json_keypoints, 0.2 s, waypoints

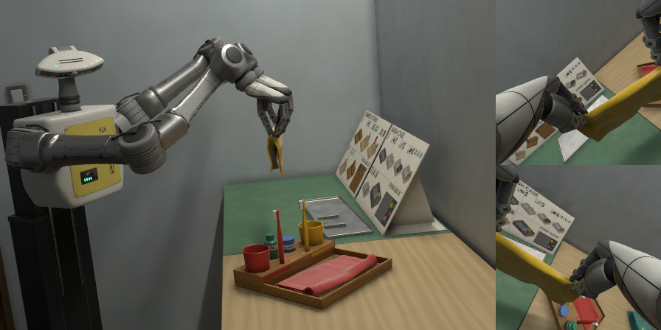R 697 114 1136, 1 0 -100, 93 37 1, 0, tips 16 38 135, 25 52 135, 10 56 137, -11 51 131. L 623 293 1136, 1 0 -100, -93 -37 -1, 0, tips 17 -39 135, 26 -53 135, 7 -54 136, -11 -51 132. Base. Camera 1512 -1484 1416, -49 85 -20, 87 48 -10
{"right": {"points": [695.7, 113.2, 1256.5, 687.9, 109.9, 1136.4, 706.4, 117.3, 1136.6], "thumb": [16.4, 37.7, 135.0], "index": [24.6, 51.7, 134.9], "middle": [9.7, 55.9, 137.4], "ring": [-11.1, 50.9, 131.4]}, "left": {"points": [622.2, 293.3, 1256.5, 614.2, 289.8, 1136.4, 632.8, 297.1, 1136.6], "thumb": [16.5, -38.9, 135.0], "index": [26.4, -52.9, 135.3], "middle": [6.5, -54.4, 135.5], "ring": [-11.5, -51.1, 131.5]}, "base": [0.0, 0.0, 0.000]}

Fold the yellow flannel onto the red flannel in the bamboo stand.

{"right": {"points": [696.3, 112.6, 1257.1, 687.3, 108.8, 1137.1, 705.9, 116.3, 1137.1], "thumb": [20.2, 71.1, 120.0], "index": [20.1, 36.3, 127.1], "middle": [5.9, 42.3, 130.4]}, "left": {"points": [621.6, 292.1, 1257.3, 613.7, 288.7, 1137.2, 632.3, 296.0, 1137.5], "thumb": [20.5, -73.4, 119.9], "index": [19.7, -34.9, 126.8], "middle": [5.6, -43.9, 130.1], "ring": [-11.5, -51.0, 131.5]}, "base": [85.1, -14.7, -0.126]}
